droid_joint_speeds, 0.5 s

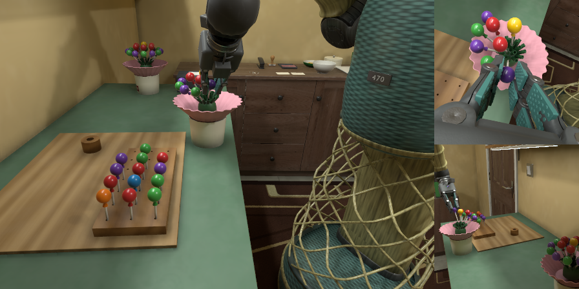R joints 142 7 30 114 -52 -83 -11, 594 -175 208, -22 -67 -71, -94 35 -4, 19. Torso joints 615. Camera 917 392 380, -46 -76 -46, -86 51 2

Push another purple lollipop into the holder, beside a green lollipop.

[-0.01, 0.01, -0.02, 0.03, -0.02, 0.03, 0.02, 0.90, 0.000]
